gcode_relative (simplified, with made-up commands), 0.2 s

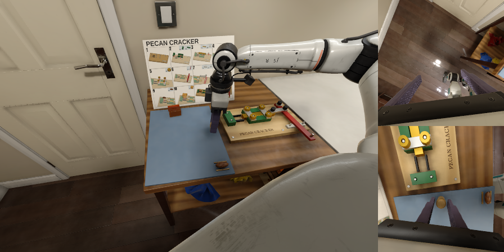R 436 -320 41, 0 0 -100, -81 59 0, 40. L 347 349 190, 0 0 -100, 33 -94 0, 128. Base. Head -29 46. Camera 140 -40 445, 61 -34 -72, -49 -87 0

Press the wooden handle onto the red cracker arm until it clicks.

T1 G91 G1 X0.0 Y0.0 Z0.0 A0.0 B0.0 C0.0 S15.9
